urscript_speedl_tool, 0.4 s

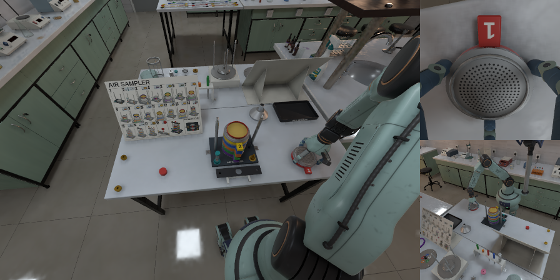R 465 653 346, 0 100 1, -83 0 55, 106, tips 0 -61 147, 52 30 147, -53 30 147. Base. Head -12 56. Camera 679, 0 83 56, 100 0 0

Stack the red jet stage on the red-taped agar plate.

speedl(in_tool([0.009, 0.010, -0.051, 0.00, 0.00, 0.00]), a=5)
rq_move(92)
set_thumb([0.000, 0.005, -0.001])
set_index([-0.006, -0.003, -0.003])
set_middle([0.006, -0.003, -0.003])
set_base([0.000, 0.000, 0.000])
set_head([0.00, 0.00])
